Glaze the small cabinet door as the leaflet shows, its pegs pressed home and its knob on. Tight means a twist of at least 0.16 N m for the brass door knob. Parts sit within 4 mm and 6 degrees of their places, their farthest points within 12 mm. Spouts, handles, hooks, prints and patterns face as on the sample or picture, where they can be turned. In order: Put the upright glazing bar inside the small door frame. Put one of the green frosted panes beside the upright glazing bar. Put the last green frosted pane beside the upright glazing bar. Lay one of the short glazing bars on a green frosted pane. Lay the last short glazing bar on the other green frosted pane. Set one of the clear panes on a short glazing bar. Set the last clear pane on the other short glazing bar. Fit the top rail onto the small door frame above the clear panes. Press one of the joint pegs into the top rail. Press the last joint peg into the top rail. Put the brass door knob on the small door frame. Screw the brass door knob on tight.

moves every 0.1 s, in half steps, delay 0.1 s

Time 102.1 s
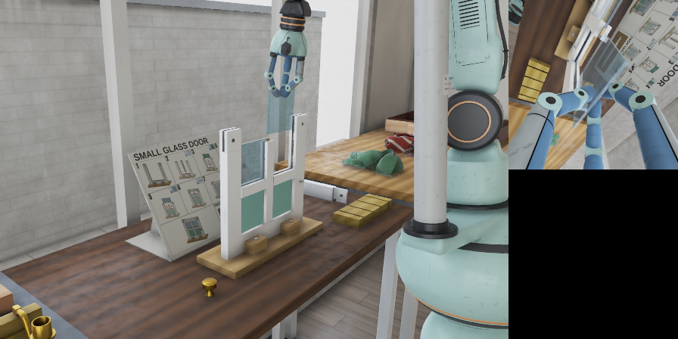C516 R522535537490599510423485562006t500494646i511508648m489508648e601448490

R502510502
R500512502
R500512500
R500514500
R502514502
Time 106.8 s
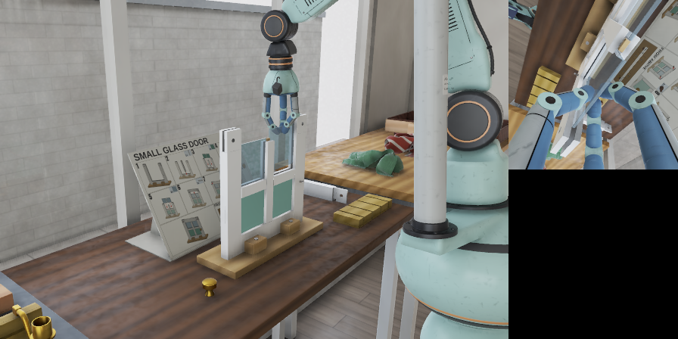C516 R522560538506600504423503564006t500493646i511507647m489507648e584454500

R502518498
R500514500
R500508500
hold
hold
hold
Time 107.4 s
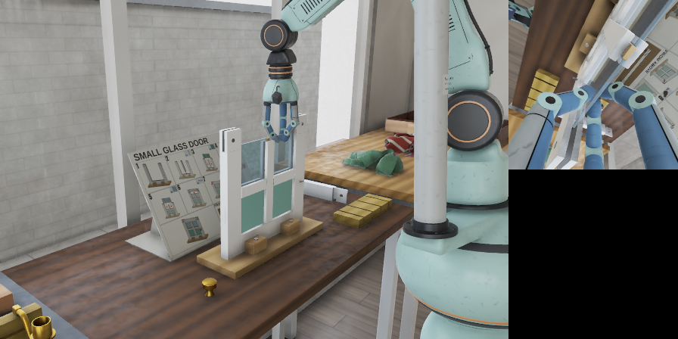C516 R522563538506600504423502564006t500493646i511507647m489507648e583454500

Rt500502499i500499500m500499500
Rt500501500i499500500m501500500
Rt500498500i502501500m498501500
Rt500497499i504501499m496501499
Rt500488499i509504499m491503499
Rt500478498i521510498m479509498
Rt500472500i522511500m478511499
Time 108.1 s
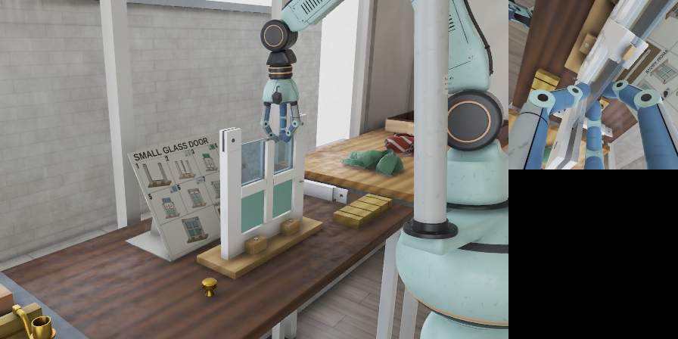C516 R522563538506600504423502564021t500484646i517511647m484511647e583454500

Rt500481501i514507500m485508500
Rt500491501m494504500
hold
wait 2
R500496502498500500500
R498486504496500504500
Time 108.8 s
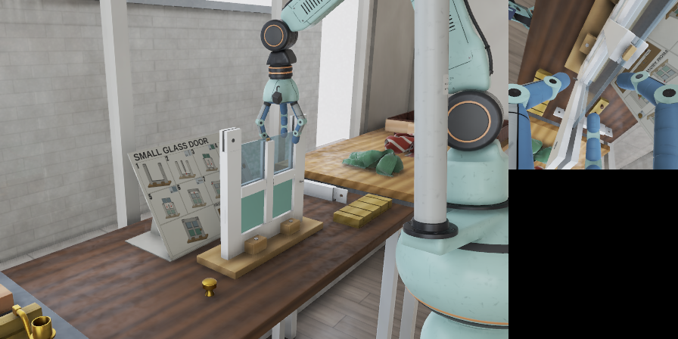C516 R522563538506600503423503564062t500461647i534520647m466520647e583454500

R496472506496500508500
R494456506496502508500
R492450510496508506500
R488452520498516504500
R482468532498526500500
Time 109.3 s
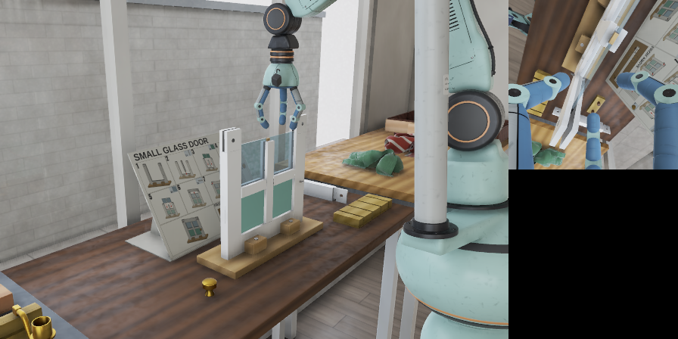C516 R520553540500600500426500567062t500461647i534520647m466520647e587453499

R476488542498534498500
R474504548500536498500
R476512552502538500500
R482520556502538500500
R487528562500536500500
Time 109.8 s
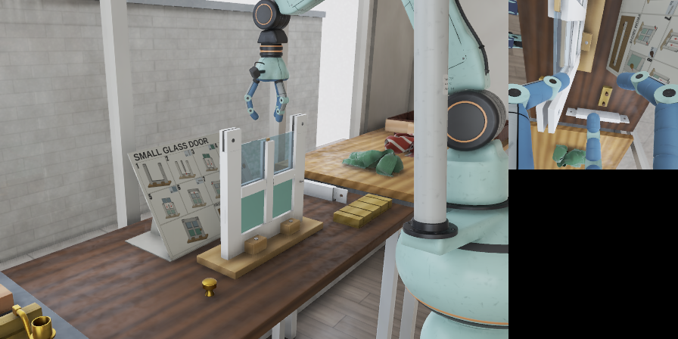C516 R514553554501600499454501589062t500461647i534520647m466520647e578458507

R499538570500536500500
R511548576502538502500
R525552580502536502500
R535556582502534500500
R543558584502534500500
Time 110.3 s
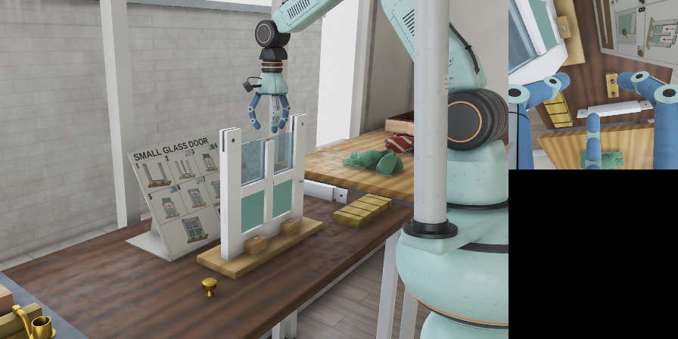C516 R518566575501600499488501599062t500461647i534520647m466520647e573466520

R545558580502532500500
R547556580502532500500
R549558578502532500500
R547558580502532500500
R547558580500532500500
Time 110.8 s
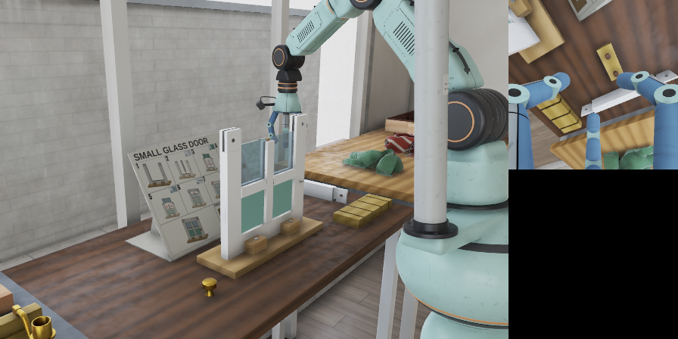C516 R530580595501600499516501599062t500461647i534520647m466520647e573474531

R549558580502532500500
R549558580502532500500
R547558578502532500500
R547562576502534500500
R545566572502534500500
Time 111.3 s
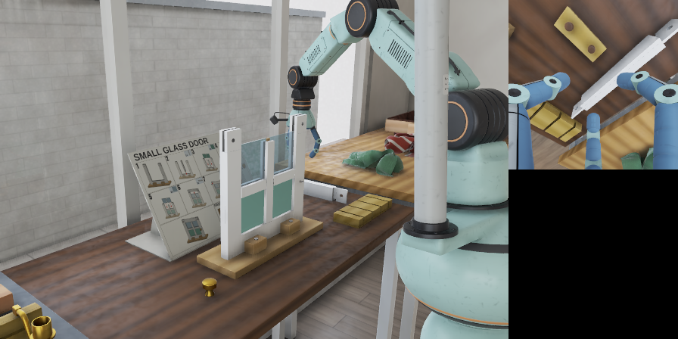C516 R544596617500600499545501589062t500461647i534520647m466520647e575489547

R537566562502530500500
R526566542502522500500
R512560518502510500500
R502540502
R500516498
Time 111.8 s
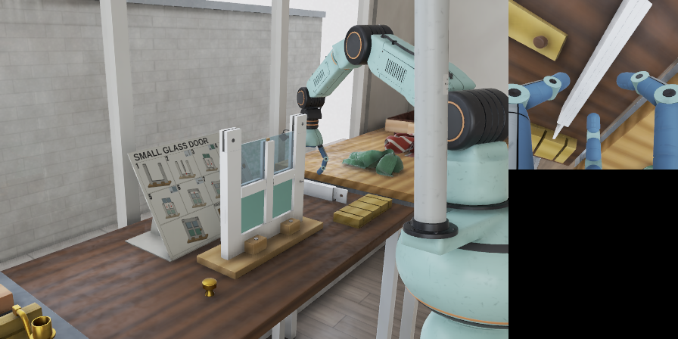C516 R551614628500600499562500578062t500461647i534520647m466520647e577507559

hold
R498500500
hold
R500506500
R500518500
R500528500
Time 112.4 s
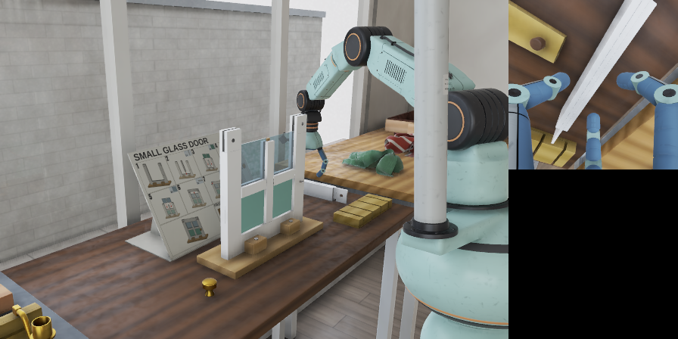C516 R551616628500600500562500578062t500461647i534520647m466520647e577508559

R500532500
R500532500
R500530500
R500522500
R500510500
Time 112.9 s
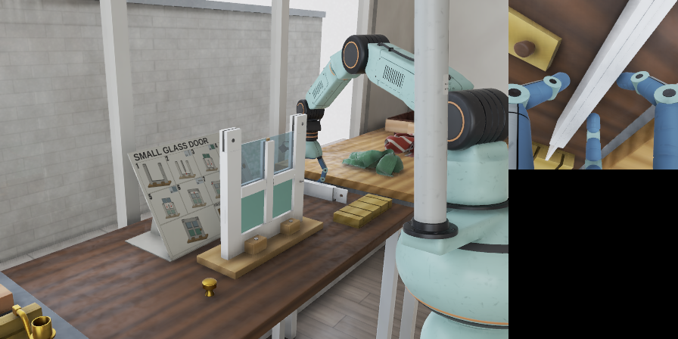C516 R551624628500600500562500578062t500461647i534520647m466520647e577513561

hold
hold
Rt500516501i489494501m511494501
Rt500510504
Rt500512503i489493500m511493500
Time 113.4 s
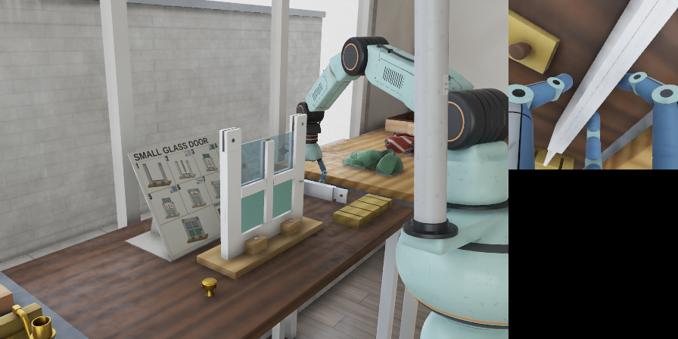C516 R551625628500600500562500578050t500469648i529517647m471517647e577514561

Rt500516499i491495499m509494499
Rt500520496i494496499m506496499
Rt500521495i495497499m505497499
Rt500522493i494493498m507493498
Rt500524490i492487496m508487496
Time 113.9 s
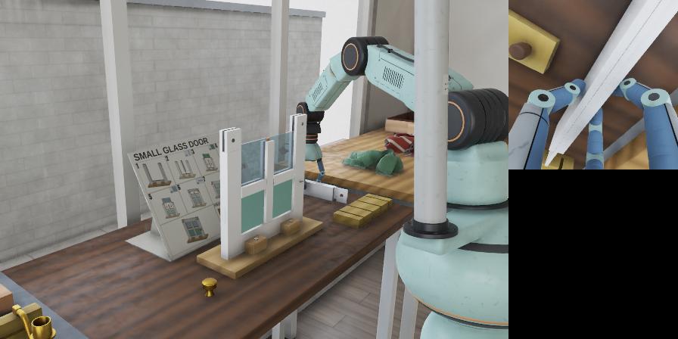C516 R551624628500600500562500578031t500482650i520516648m480516648e577514561

Rt500528486i490481495m510481495
Rt500531482i491478493m509477493
Rt500531481i490477491m511477491
Ri489477491m511477491
R500498500
R498482500
R498460500
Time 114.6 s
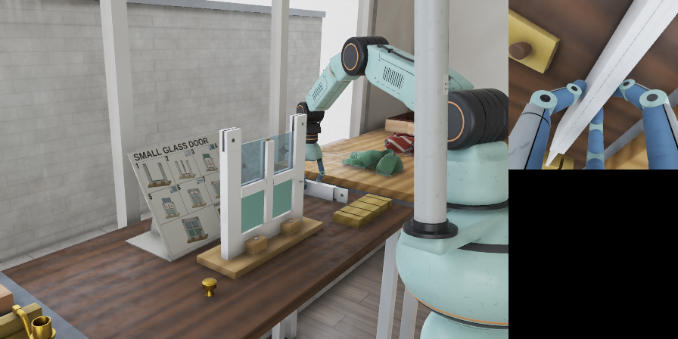C516 R551623628500600500562500578028t500483650i519516648m481516648e577513560

R500446500
R500436496500498500500
R496430482500490500500
R490424468500480500500
R484418454498474500500
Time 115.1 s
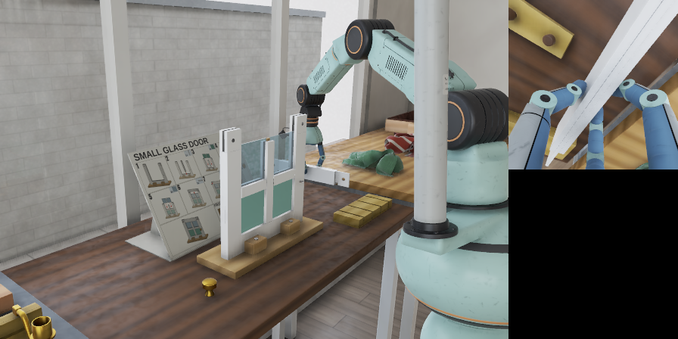C516 R550608626500600500558500582028t500483650i519516648m481516648e578503557

R482414444498472500500
R481410440498470500500
R481414438498470498500
R479416436498470498500
R475416434500470500500
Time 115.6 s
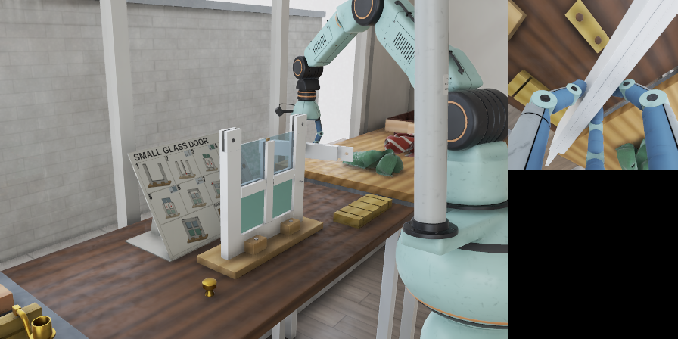C516 R544583608501600500531500595028t500483650i519516648m481516648e578479540

R473416434500468502500
R471420434498468502500
R467422434498470500500
R465426434500470500500
R463426432500468500500
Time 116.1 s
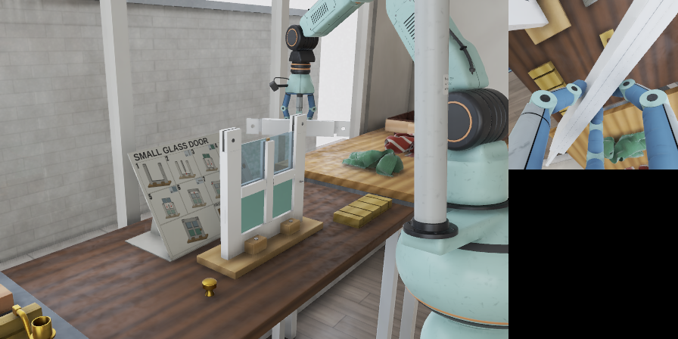C516 R536561590500600500502500600028t500483650i519516648m481516648e581465523

R461428428498466500500
R459432426498466498500
R459436424498466498500
R459440420500466498500
R461444416500466498500
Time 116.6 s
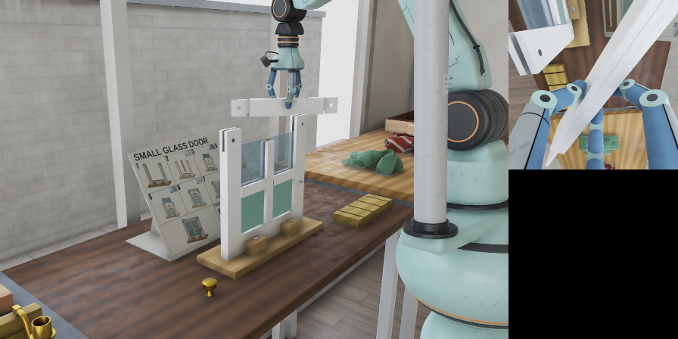C516 R525543570501600501470500595028t500483650i519516648m481516648e583457510

R463452408498464498500
R467460406498464500500
R471470404498466502500
R475480398498466502500
R477490398498464500500
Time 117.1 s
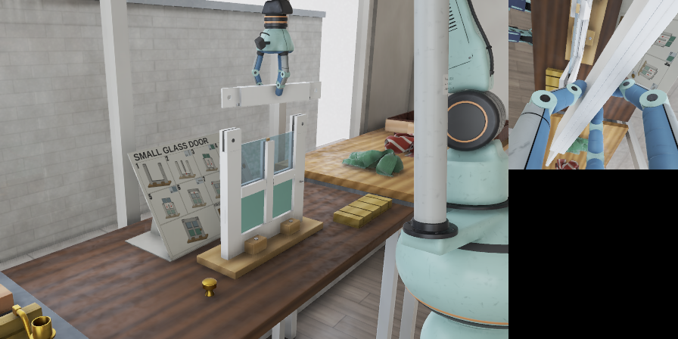C516 R516533543501600501440500580028t500483650i519516648m481516648e588452498

R481500406498466500500
R485510426498472502500
R490520452498480502500
R496528476498488500500
R498532494
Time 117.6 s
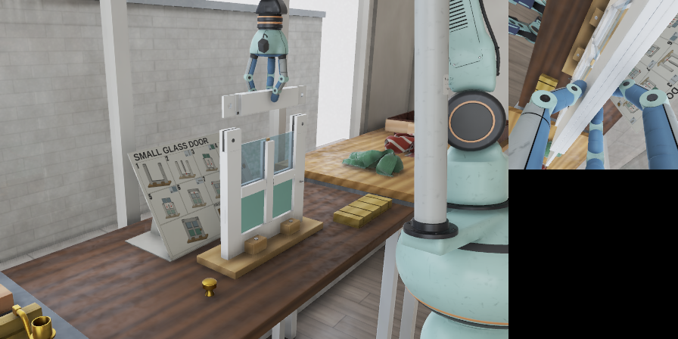C516 R512536526500600500424500564028t500483650i519516648m481516648e590451494

R498520500
R500508500
hold
hold
R500502502
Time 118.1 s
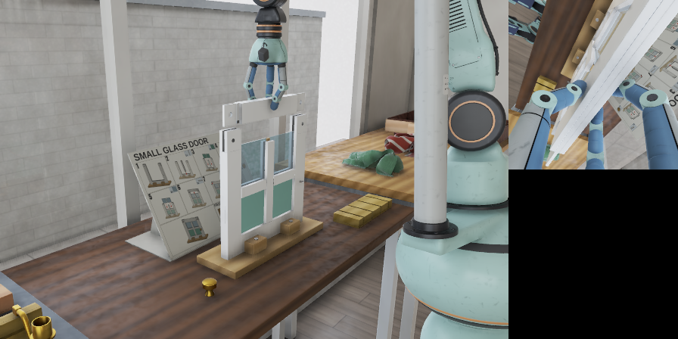C516 R512540526501600500423501564028t500483650i519516648m481516648e588451495

R500504502
R500506500
R500508500
R500508500
R500508500
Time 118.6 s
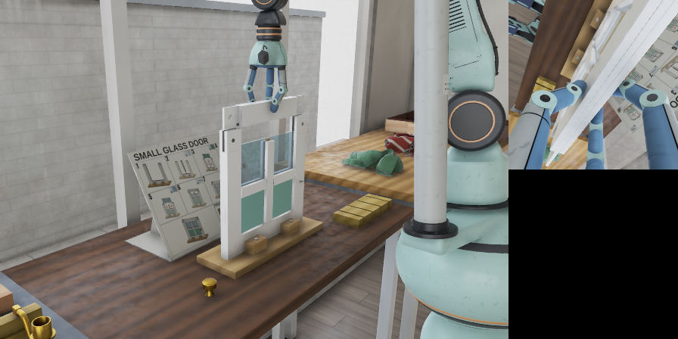C516 R512542526501600500423501564028t500483650i519516648m481516648e588452495

R500508500
R500508500
R502510500
R502512500498500500500
R500512500
